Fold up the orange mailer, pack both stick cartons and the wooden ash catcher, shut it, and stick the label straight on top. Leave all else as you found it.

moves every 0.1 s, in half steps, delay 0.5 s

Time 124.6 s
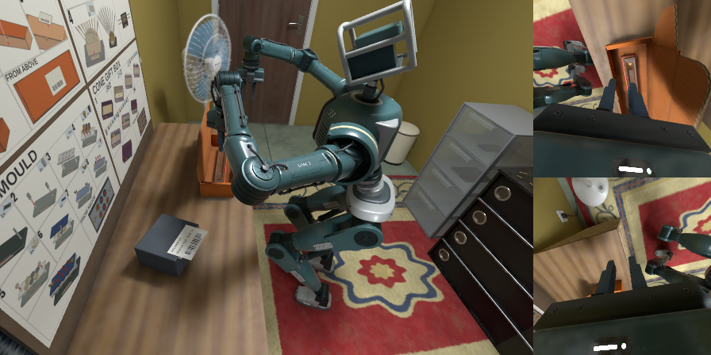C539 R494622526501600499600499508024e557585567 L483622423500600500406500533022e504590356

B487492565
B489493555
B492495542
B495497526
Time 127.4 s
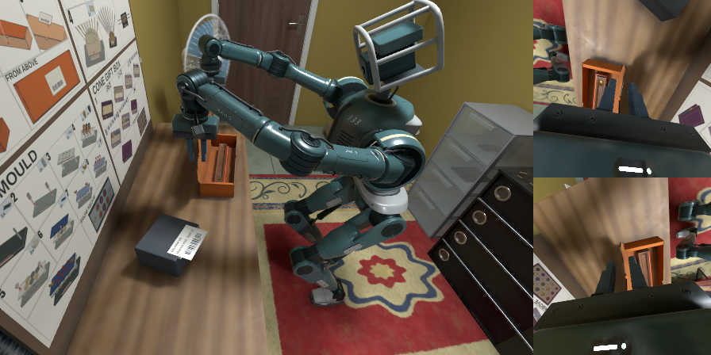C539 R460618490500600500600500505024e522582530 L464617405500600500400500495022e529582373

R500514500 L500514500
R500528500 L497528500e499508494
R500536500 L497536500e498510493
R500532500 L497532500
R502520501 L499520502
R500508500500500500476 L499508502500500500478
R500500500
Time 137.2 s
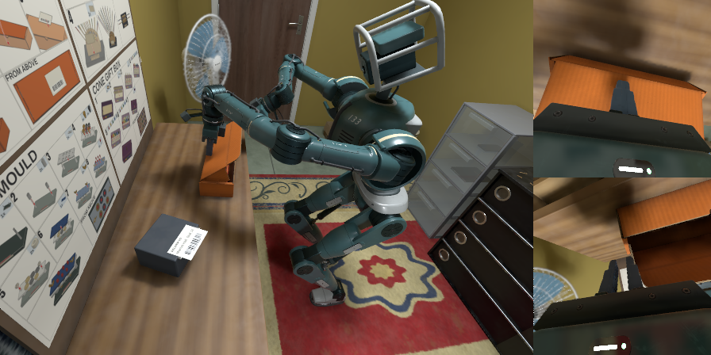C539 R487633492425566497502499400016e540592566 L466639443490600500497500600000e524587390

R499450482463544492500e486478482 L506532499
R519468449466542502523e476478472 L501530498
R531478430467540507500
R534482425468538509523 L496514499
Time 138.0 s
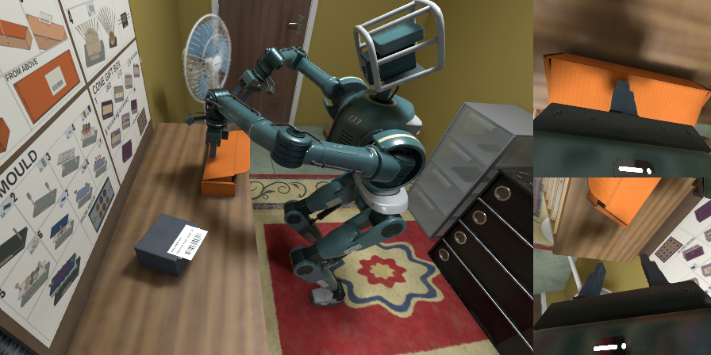C539 R483612495439579497450459424067e543584567 L469642443491600500497500600000e524588388

R499500502498500499500 L488482499e502486511
L487484497503500500517e500492510
L484488498507500498500e500500507
L482492497510500497534
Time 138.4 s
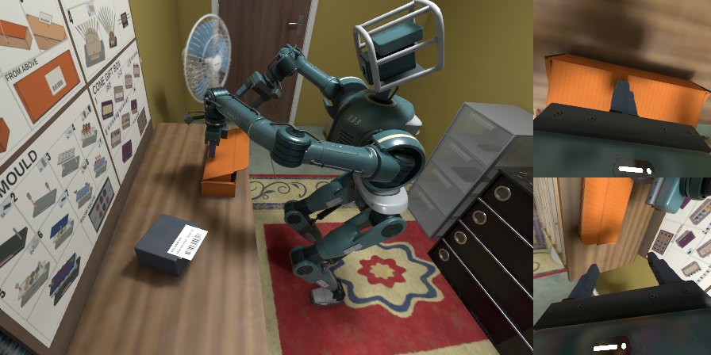C539 R489609481433574498438442447085e536580558 L468641443491600500497500600000e524588388

L482494497510500497500
R500502500 L482492497510500497533
L482494497510500497500
L482494497510500497531
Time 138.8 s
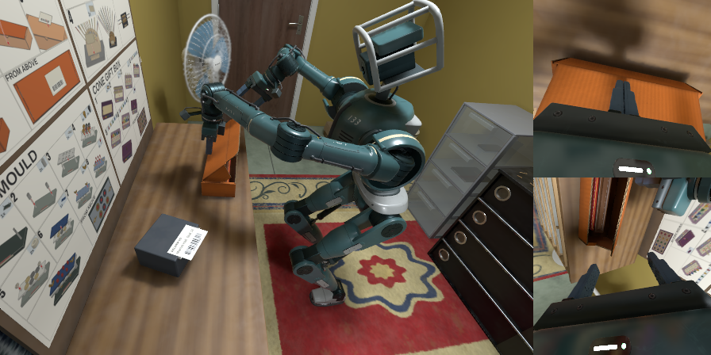C539 R489609481433574497437442448085e535580557 L465637443492600501497499600005e525586391

L482494497508500496500
L482492497508500496530
L482492497511502496500
R500500480502500501500 L482496497510502497528
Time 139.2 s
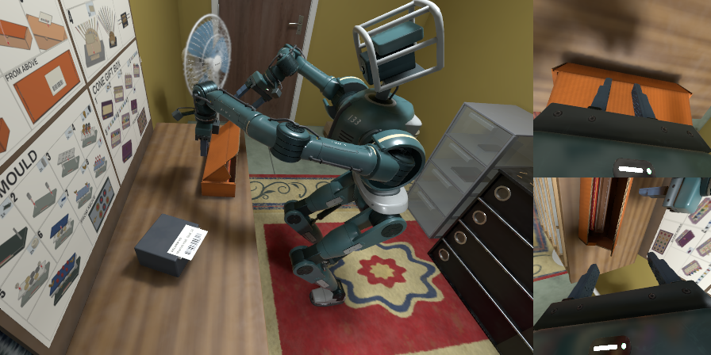C539 R489609481433574497437442448085e535580557 L462635442494600508497492600041e524587392

R501502443500500503500e472482448 L484504498510500497500
R503502414499500504500e461476422 L491532498507500498500
R503500407499500504500e461480412 L502572497
R505502408499500504500e466484409 L508586499
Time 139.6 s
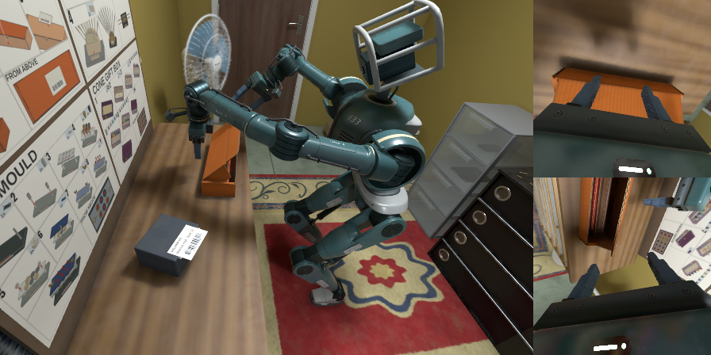C539 R489609481433574497437442448085e535580557 L458634442497599515496485599077e524588395

R505502408499500504500e474486409 L507570500
R505500408499500504500e479488409 L504542501
R505500408499500504500e485490408 L503520500
R503502430499500504500
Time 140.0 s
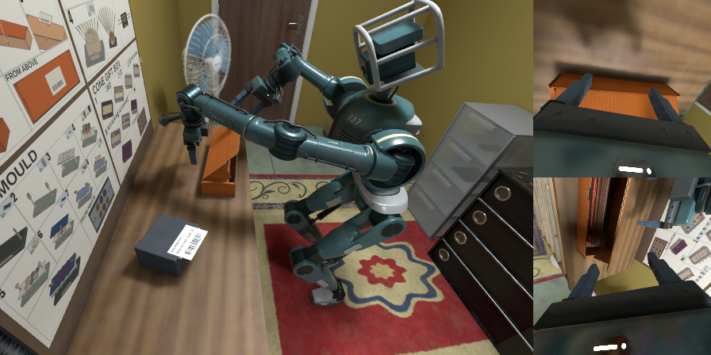C539 R489609469432573498439441448085e530577548 L455638441499598521497479598100e524590399

R504502465
hold
R499500502
hold
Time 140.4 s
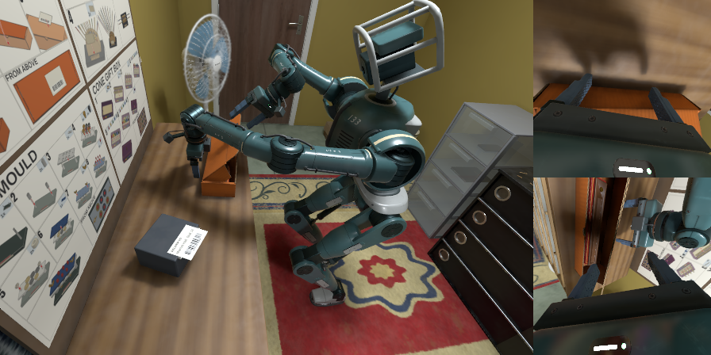C539 R490609449429571498440439448085e524574529 L457651441499598521497479598100e523598393

R490496500500498500500 L509500502
R475488503 L522500507500498500500
R468490503502498501500 L525500507
R472506501500498503500 L515500504
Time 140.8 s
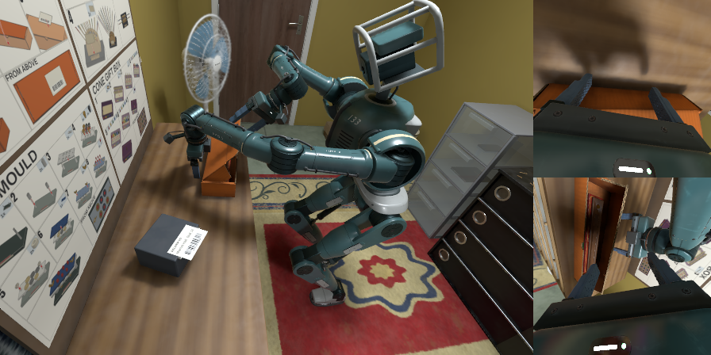C539 R490610443428570498441438449085e523573519 L457651441499598520497480598100e523598393

R483520499499500504500
R497526500498500506500
R506532499500500507500
R506540499500500507500
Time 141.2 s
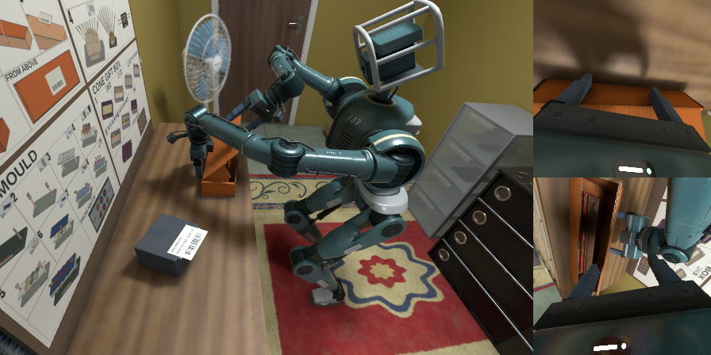C539 R487608443428570497442438448085e523574520 L460651442499598520496480598100e523598390

R504542498e496512499 L504502501501500498500
R501542498498498506500
R496542499 L508502503
R493544500
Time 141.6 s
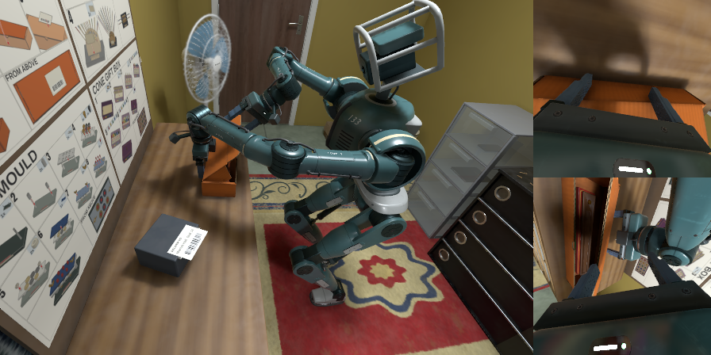C539 R486611443426567497444436448085e522575520 L461651442498598520496480598100e523598388

R488544499
R487542497
R478540499496500505500
R467536497496500505500
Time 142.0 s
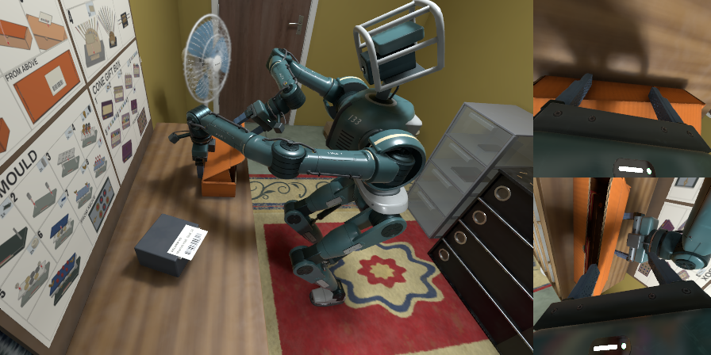C539 R489617443425566498445435447086e522577520 L460651442497598520495480598100e523598388

R456532499496500502493e497516508
R452530501497498500500
R445526503497498498483
R448528506496498492500
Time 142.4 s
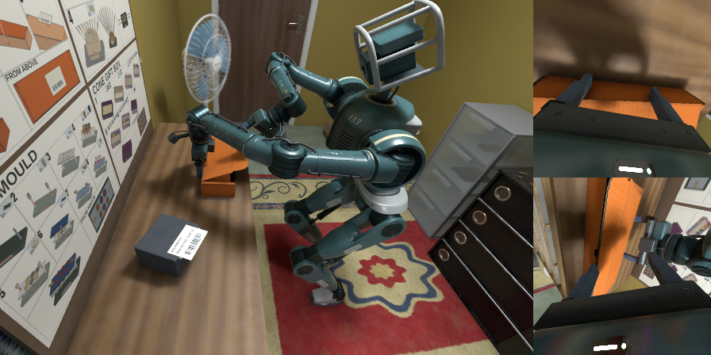C539 R492624443426567498444437447087e520580519 L459651441497598520494480598100e523597388

R469526504497498485485
R482528504499498482500
R492534504500498480491
R499532504500500480500
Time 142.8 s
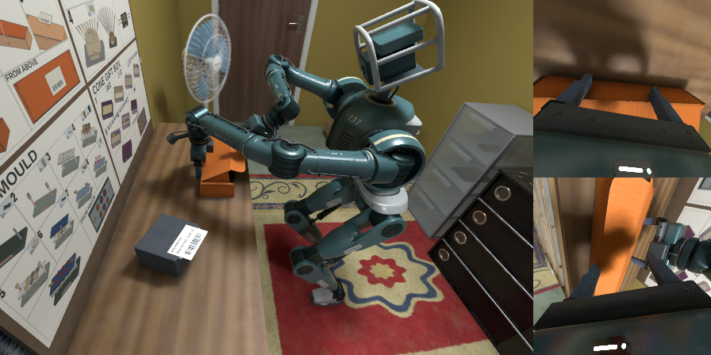C539 R488630443431572499439441447078e520583519 L459651441497598520494480598100e523598388

R504532505501500478510
R509534502502500474500
R511534498502500471516
R515534497503498470500
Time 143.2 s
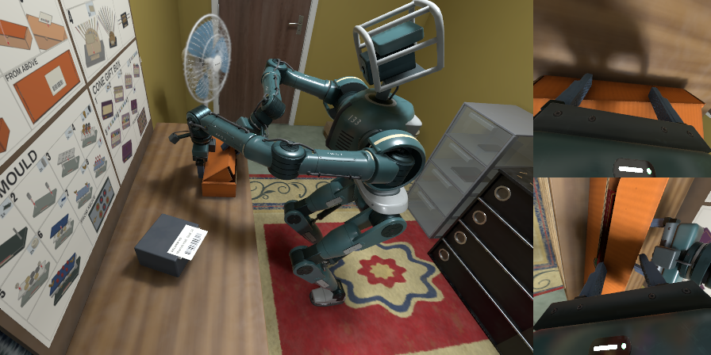C539 R483635444441581498432449447055e519587521 L461651442498598521495479598100e523598388

R514536495504498468500e497518488
R511540496503498467500e497520485
R507532498502500474500e498514489
R504518498e499508492
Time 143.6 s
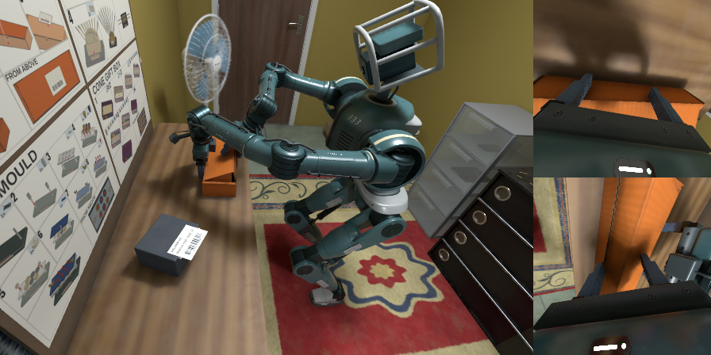C539 R485641444456590498424461448067e518590521 L461651442498598521495479598100e523598388

hold
hold
hold
R501480506504490495500 L492464484500498500494
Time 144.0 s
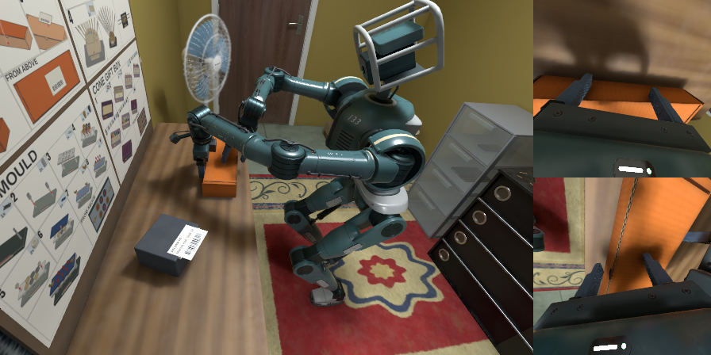C539 R487646444476597498418478447070e518594519 L461651442499598521495479598100e523598388

R497450513505478494493 L488428466502496501486
R493444522505458496500 L498418446507488508500e519458436
R491464528507442498492 L520440437513482515492
R487480533510436497500 L533464427521474521500
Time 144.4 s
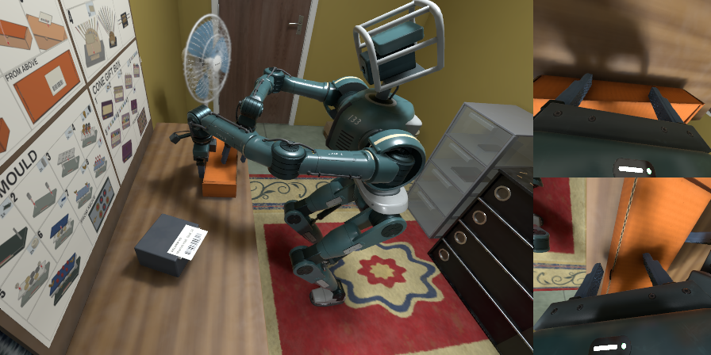C539 R487646444477597498417480447070e518594518 L461651442499598521496479598100e523598388

R487484533510436497494 L541480426525470527494
R486486535508434499500e505492526 L548488424527468528500
R485486536508432499494 L552488422528466529494
R485484536508432499500 L553488420528466529500
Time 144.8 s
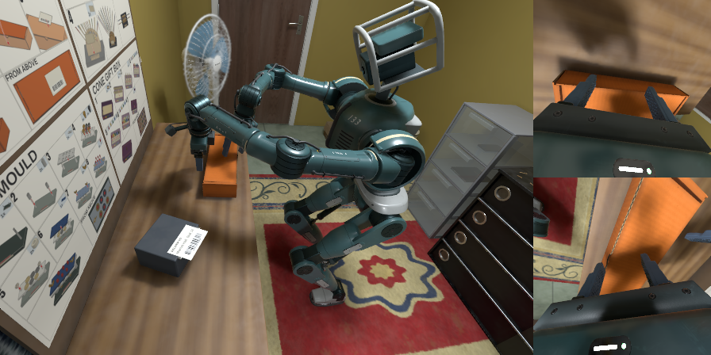C539 R486638447481598496430484430059e518591521 L461638434494597523491476597082e525592382

R487484537510430497494 L555490418528466529494e625524399
R485486539510430497500 L553490417529466532500e633520415
R487484537510430497493 L554490416529466532493
R485484536510430497500 L553490417528466529500
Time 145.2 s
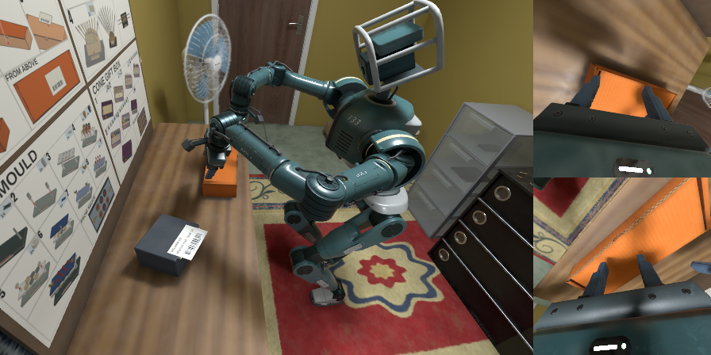C539 R483635455485599494470490405047e519591527 L469634418469588536477456587070e539593351

R485484536508432499494 L550488418528466529494
R485486536508434499500 L543494420527466531500
R488486536510434497494 L534500423525466529494
R487488530507442498500 L519506432523472525500
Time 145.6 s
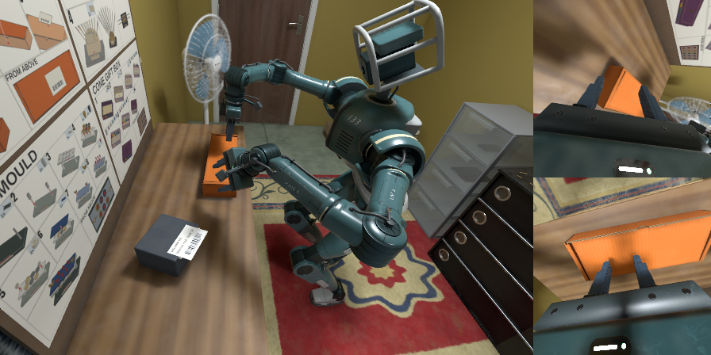C539 R480632463491599494520495402035e520590531 L480631401440569541469433568058e564598329

R489492524506452499500e504490505 L506510442520478520500
R491492521506460499500 L499512449517480518500
R493492520506464499500 L496514449515480517494
R496496512504478498500 L490518450517480518500
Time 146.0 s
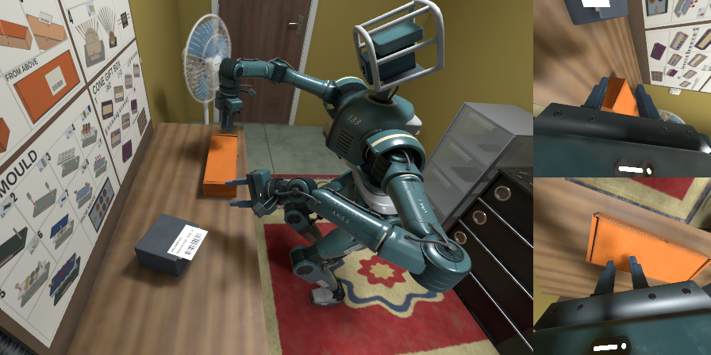C539 R477628470497600496564499423022e521590533 L490629384418545535472415544045e593602320

L483520449517480518500
L479520451515480519500
L474524442519476522494
L466532429525470527500
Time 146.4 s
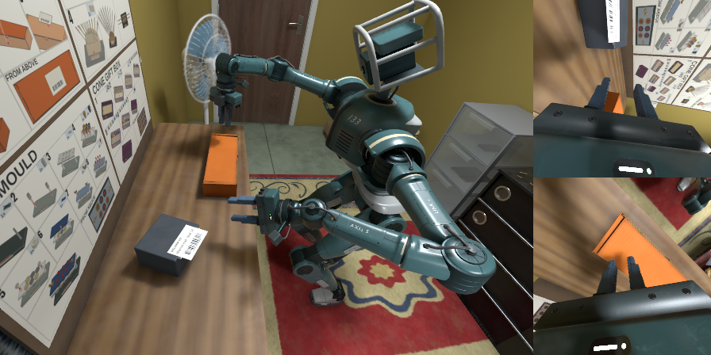C539 R475626475500600499586500450020e521588534 L491631371407528525479406527038e605602320

L472530438522474524500
L486514469
L497502490502496504500
hold
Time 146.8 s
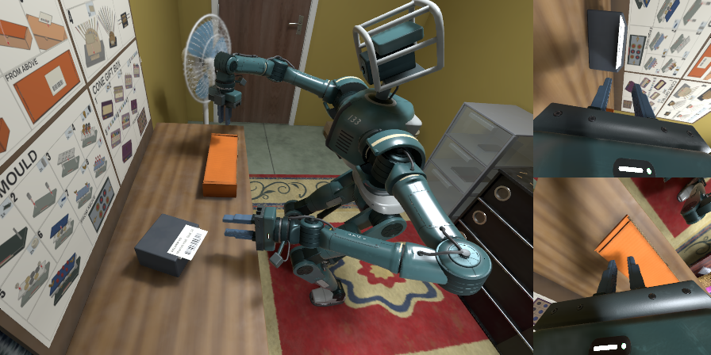C539 R475626476500600500590500455020e521588534 L487636361402513513488402513032e605603320

hold
hold
hold
hold
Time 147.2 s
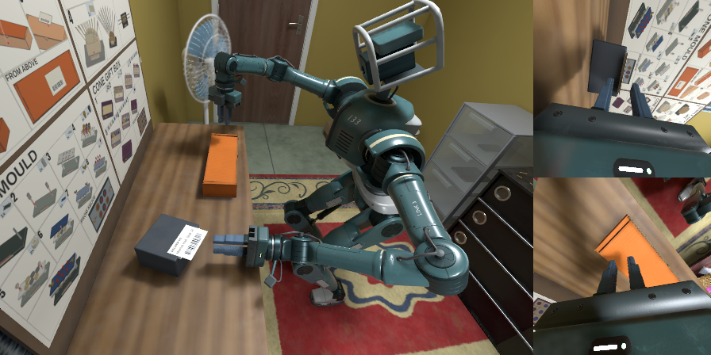C539 R475626476500600500589500455020e521588534 L483640351400500500500400500031e596604320

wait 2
L485498486
L472498474500500500495
L469498471
L471500478500500500496
L472498481
L471500483500500500496
